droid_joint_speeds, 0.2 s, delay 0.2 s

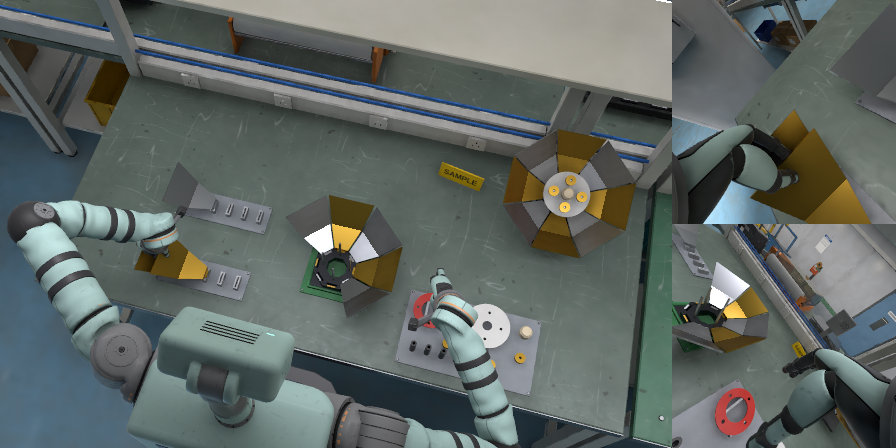R joints 7 54 -4 131 76 -95 52, 393 -294 202, 0 0 -100, 97 25 0, 81, tips 13 -10 103, 17 85 106, 3 88 105. L joints 88 75 -124 115 -132 71 -44, 366 370 103, 0 -29 -96, 0 -96 29, 0, tips 13 -33 105, 20 -46 105, 5 -45 106. Torso joints 334. Base. Camera -142 -235 1718, 39 12 -91, 27 -96 -1

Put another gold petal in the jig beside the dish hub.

[0.00, 0.00, 0.00, 0.00, 0.00, 0.00, 0.00, 0.00, 0.000, 0.000, 0.000, 0.000, 0.000, 0.000, 0.000, 0.000, 0.000, -0.06, 0.20, 0.09, -0.03, 0.26, -0.28, -0.22, 1.00, 0.000, 0.000, 0.000, 0.000, 0.000, 0.000, 0.000, 0.000, 0.000, 0.000, 0.000, 0.000, 0.00]
